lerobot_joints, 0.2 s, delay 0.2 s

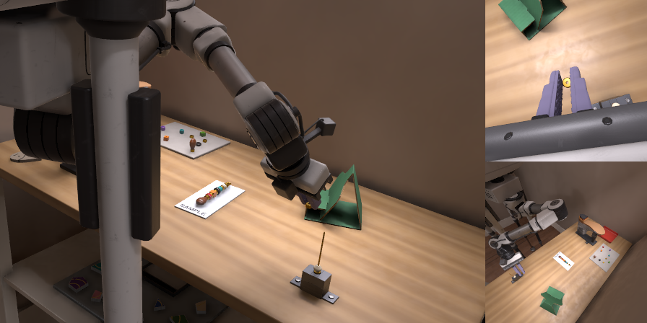R joints -3 108 95 142 119 89 -116, 482 -341 140, 56 -29 -77, -46 -89 0, 12. Torso joints 624. Base. Camera -351 -400 572, 89 20 -41, 26 -96 9
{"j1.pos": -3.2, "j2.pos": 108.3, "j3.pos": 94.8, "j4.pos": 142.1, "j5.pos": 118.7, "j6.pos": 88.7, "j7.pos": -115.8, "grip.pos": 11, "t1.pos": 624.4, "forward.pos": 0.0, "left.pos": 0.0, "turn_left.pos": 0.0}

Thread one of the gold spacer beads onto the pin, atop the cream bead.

{"j1.pos": 10.1, "j2.pos": 107.9, "j3.pos": 94.1, "j4.pos": 138.8, "j5.pos": 115.4, "j6.pos": 93.2, "j7.pos": -121.1, "grip.pos": 0, "t1.pos": 624.2, "forward.pos": 0.0, "left.pos": 0.0, "turn_left.pos": 0.0}
